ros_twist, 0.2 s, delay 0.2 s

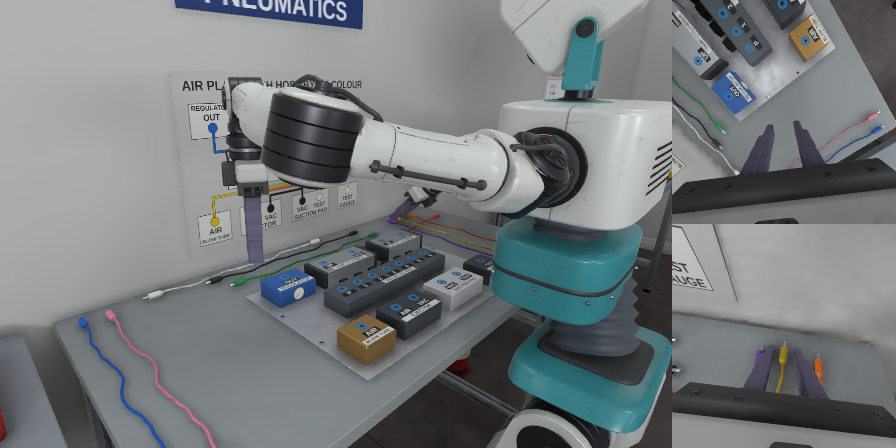R 662 -321 12, 70 -2 -71, -1 -100 1, 36. L 419 422 172, 0 0 -100, -87 50 0, 36. Base. Camera -167 799 462, 67 -66 -33, -70 -71 1

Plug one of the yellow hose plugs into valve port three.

right_twist: {linear: {x: 0.002, y: 0.001, z: 0.000}, angular: {x: 0.00, y: 0.00, z: 0.00}}
right_gripper: {position: 0.000}
left_twist: {linear: {x: 0.000, y: 0.000, z: 0.000}, angular: {x: 0.00, y: 0.00, z: 0.00}}
left_gripper: {position: 0.036}
cmd_vel: {linear: {x: 0.000, y: 0.000}, angular: {z: 0.00}}
